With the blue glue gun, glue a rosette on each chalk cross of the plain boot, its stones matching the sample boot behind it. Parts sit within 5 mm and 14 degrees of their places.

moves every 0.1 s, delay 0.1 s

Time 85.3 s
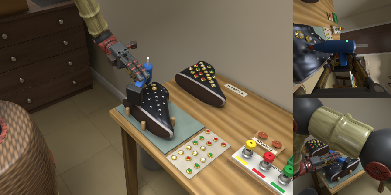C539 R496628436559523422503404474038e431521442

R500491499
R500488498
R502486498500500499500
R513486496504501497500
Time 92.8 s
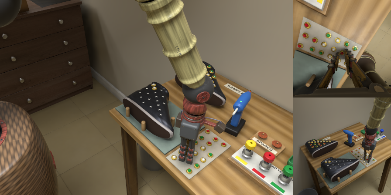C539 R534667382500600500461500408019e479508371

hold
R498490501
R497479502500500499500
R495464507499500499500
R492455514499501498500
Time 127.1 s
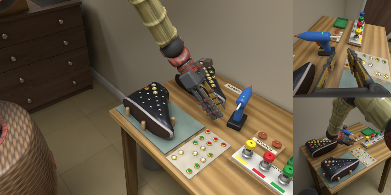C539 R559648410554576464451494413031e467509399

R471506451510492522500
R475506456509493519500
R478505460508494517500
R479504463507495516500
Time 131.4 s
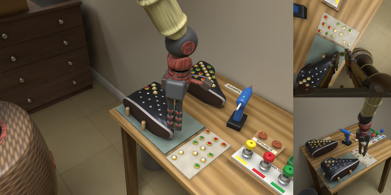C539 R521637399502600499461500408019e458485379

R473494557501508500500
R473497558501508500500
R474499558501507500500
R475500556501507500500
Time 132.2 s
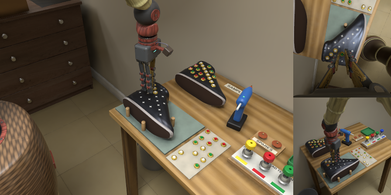C539 R502639443503600497443500418019e448488402

R497508505
R498504500
hold
hold
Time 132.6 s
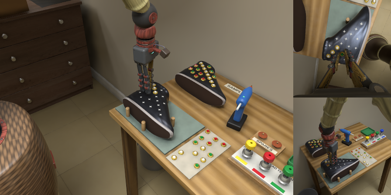C539 R501642444503600498442500418019e448490404

hold
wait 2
R501499498
hold
R500498498
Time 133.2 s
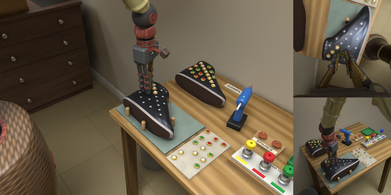C539 R501642444503600498442500418019e449490404

hold
hold
R499503500
R498506501
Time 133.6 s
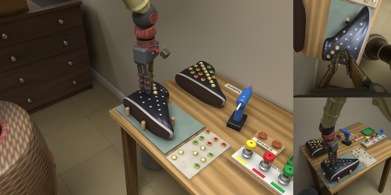C539 R501643444503600498442500418019e449490404

R498507500
R499504499501500500510
R500501498501500500505
R500499498
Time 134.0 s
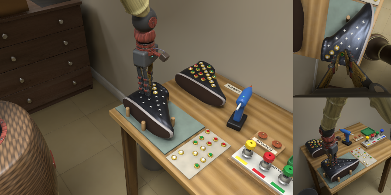C539 R501646445503600498442501418019e450492405

hold
hold
hold
hold
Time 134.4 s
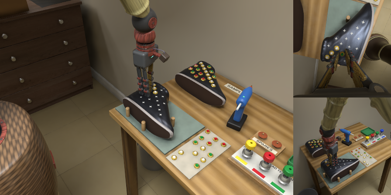C539 R501646445503600499443501418024e450492405

hold
hold
R500489499
R501479499499500499540
R509477498497500496540
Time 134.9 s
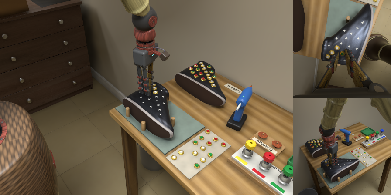C539 R501641445504600498443501418024e448490404

R520482497495500493540
R538490496491501488540
R553498495487502484540
R563502494485502480540
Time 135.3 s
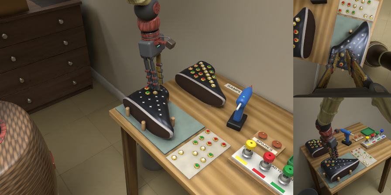C539 R517637443520597485442499419035e449492407

R567501494484501478537
R567499493484501477500
R567499492484501476500
R567501491483501476500
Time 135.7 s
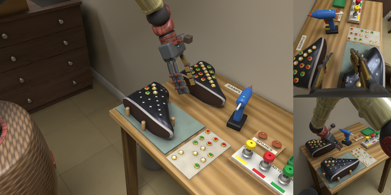C539 R546638440547580463440498420070e457508416

R566504490484501476500
R559510488486501478500
R548514486488501482500
R532514487491500487500
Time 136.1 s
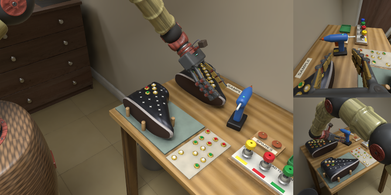C539 R572642436565553447437499422072e468532422

R518511489495500491500
R506505493
R501501497499499498500
hold
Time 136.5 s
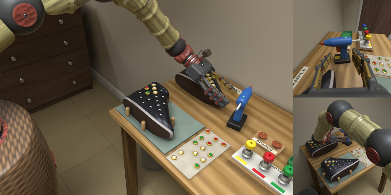C539 R577645433570545444437500422072e470540423

hold
R505502492500497500500
R512506484501494500500
R517510480501494500500
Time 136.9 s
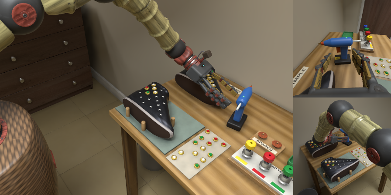C539 R579647430572545447441500419072e472540421

R518511481500496500471
R517510485500498500500
R514507489
R508503493500499500500
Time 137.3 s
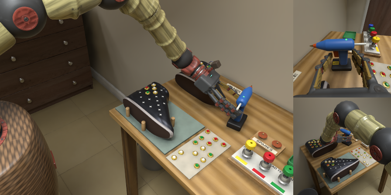C539 R587652424574545450444500417068e476544416

hold
hold
hold
hold
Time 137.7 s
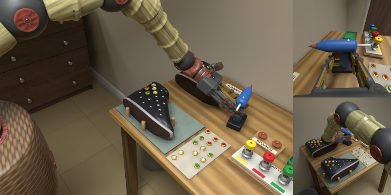C539 R588652424574545450445500417046e476544416

hold
R498489499499500501500
R496478499498500502500
R493461500496499502500
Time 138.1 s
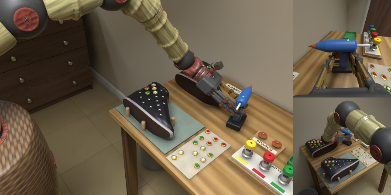C539 R587649424574546450445497417046e475541416

R485452499493499504500
R472452501489498508500
R459459502485498511500
R447472502481497512500
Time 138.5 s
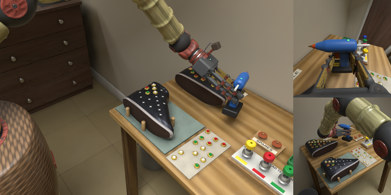C539 R576630424570546445449478417046e468524416

R439484503479497513500
R435490503479497514500
R435490503479497514500
R435490502479497514500
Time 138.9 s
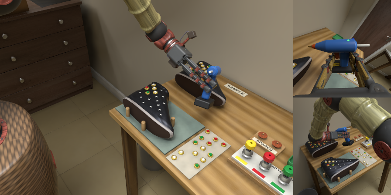C539 R548625427565541436462445426046e456515423

R435491502478497514500
R435491503478497514500
R434493503479497514500
R434497503480497514500
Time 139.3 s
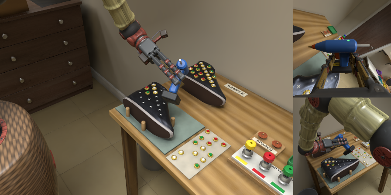C539 R520622429561533428481418446046e443512431

R436502502480497513500
R442506502482497512500
R450509501485498510500
R464508500490499507500
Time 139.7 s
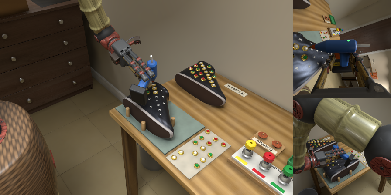C539 R495625431560525423499405468046e431515439

R478506499494500504500
R490504499497500502500
R496503499
hold
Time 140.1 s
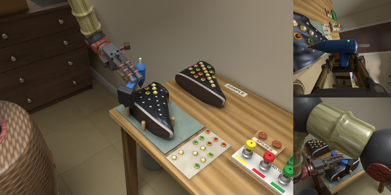C539 R490627431559523423502404474046e429517442

hold
hold
R499501495
R498504493499500500490
R498503494
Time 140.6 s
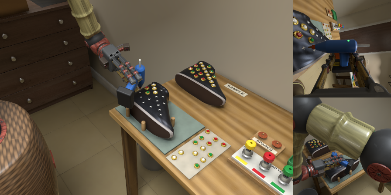C539 R489629430559522422502403474046e429518442

hold
hold
hold
R500498499500500500490
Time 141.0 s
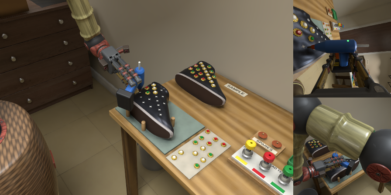C539 R489629430559522422502403474041e429519443

R500498499500500500490
R500498499500500500490
R499497498500500500490
R499497498500500500490
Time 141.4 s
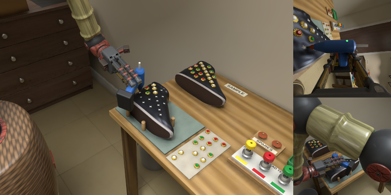C539 R489629430559522422502403474038e429518442

hold
R500499499500500500510
R500498499500500500505
R500496499
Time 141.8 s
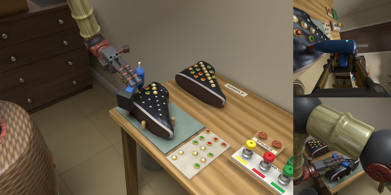C539 R489629430559523423502404474038e429518442

R499493498
R499491498
R499488499
R502486499
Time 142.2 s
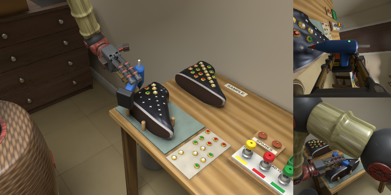C539 R489626429559523423502404474046e428516441

R514486498503501498500
R528489498507503495500
R543491497511504491500
R553492497515504489500
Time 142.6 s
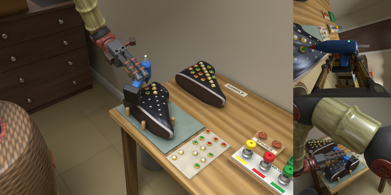C539 R500622429558526423494407464046e434513437

R559495497517503487500
R561498497518504486500
R561502497519504486500
R562504497519504485500
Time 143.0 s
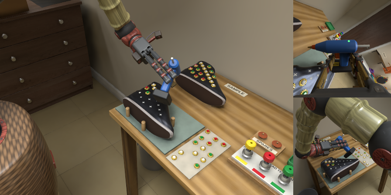C539 R527622428559534427473423442046e447514429

R562505497519504485500
R561506497520504485500
R561505498520504485500
R561505498520504485500
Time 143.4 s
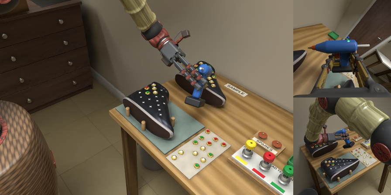C539 R554626426562541433453450427046e459520423

R561507498520504485500
R559511497519504485500
R550522498517503487500
R538532499515502488500
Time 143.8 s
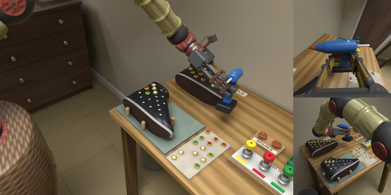C539 R580633425566545440440483422046e470532418

R523540499512502491500
R512541499508501494500
R504532499504500496500
R501520500502499498520
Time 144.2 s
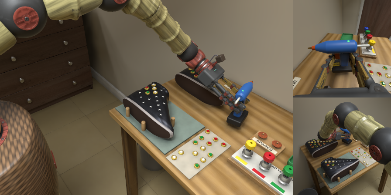C539 R587650424569545443437498422046e475547418

R499508500
R499501499501500500500
hold
hold
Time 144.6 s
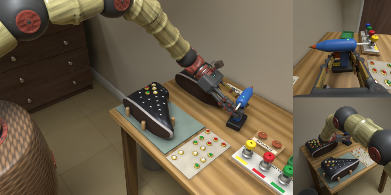C539 R587652425569545444437500422059e476549418

Re504504502
hold
hold
hold
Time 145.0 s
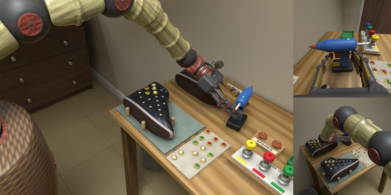C539 R587652425569545444438500422066e476549418

hold
R499498499
hold
R498498499
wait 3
R494494503
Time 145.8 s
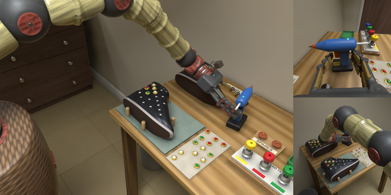C539 R587652425569545444438500422066e476548418

R486489509
R478483515
R472482516501500501460
R471484508503500504460
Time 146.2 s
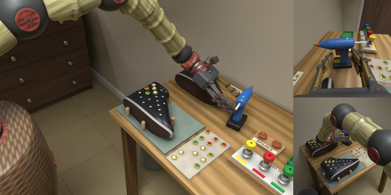C539 R580648430570546445438500422066e471541422

R472489494505500508460
R474496476509499514500
R474500462513498519500
R477501456515498522463
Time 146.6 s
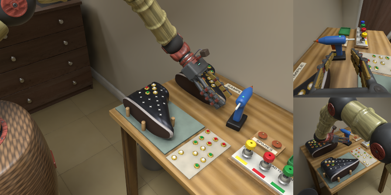C539 R568645426563560451439499420058e468521413

R482502456516498524500
R491502461516498524500
R501502466515498522500
R509506472515498521500
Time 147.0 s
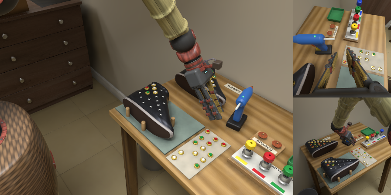C539 R561646409540587470443498418025e471508395

R513510476514498521500
R513518479514498520500
R508528483513498518500
R503530487511498514500
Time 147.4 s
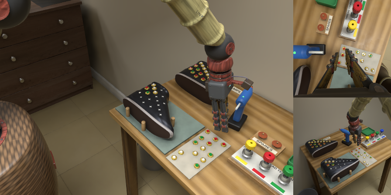C539 R566653399512599490446498416024e483517381

R500523492508499509500
R499513496504500504500
R498506499
hold
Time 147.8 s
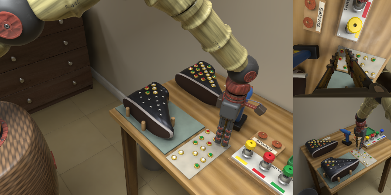C539 R567663396500600500447500415024e488525378

R500499500
hold
hold
hold
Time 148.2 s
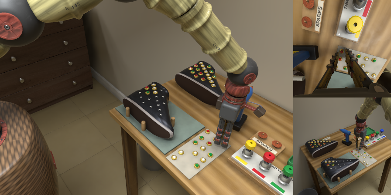C539 R567663396500600500447500415024e488525378

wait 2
R498498501
hold
R498498501
hold
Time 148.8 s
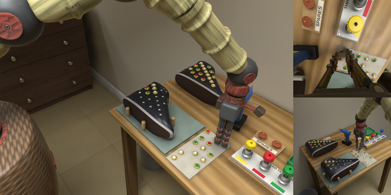C539 R567663397500600500447500415024e488525378

hold
R499502499
R500506499500499500500
R500506499
R499504500500500500491
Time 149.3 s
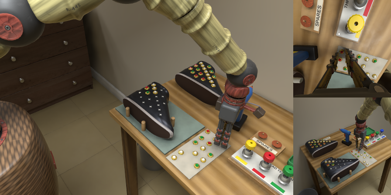C539 R567665396500600500447500415024e489527378

R498502500
R498500500
hold
hold
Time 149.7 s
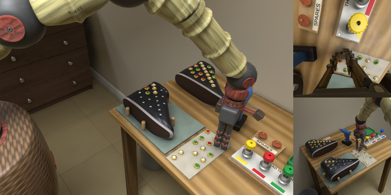C539 R567667396500600500447500415023e489528378

hold
hold
R499498500500500500495
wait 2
R497489501
